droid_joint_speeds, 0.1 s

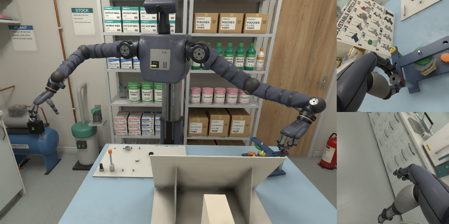R joints -4 86 -18 101 -131 43 -123, 475 -540 186, 0 0 -100, 91 -42 0, 96, tips 15 -12 123, 21 106 124, 4 106 125, -13 107 122, -28 104 102. L joints -6 57 38 50 83 -95 -98, 305 678 141, 0 0 -100, -68 73 0, 19, tips 14 -29 124, 23 -64 126, 6 -63 125, -10 -42 56, -22 -42 51. Torso joints 920. Base. Camera 1217 436 615, -88 -30 -37, -33 94 1

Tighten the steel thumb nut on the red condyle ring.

[0.00, 0.00, 0.00, 0.00, 0.00, -0.01, 0.00, 0.00, 0.000, 0.000, 0.000, 0.000, 0.000, 0.000, 0.000, 0.000, 0.000, 0.000, 0.000, 0.000, 0.000, 0.000, 0.000, -0.01, 0.00, 0.01, 0.01, 0.00, 0.00, 0.01, 0.96, 0.000, 0.000, 0.000, 0.000, 0.000, 0.000, 0.000, 0.000, 0.000, 0.004, -0.011, -0.012, 0.000, 0.000, 0.000, 0.000, 0.000, 0.000, 0.00]
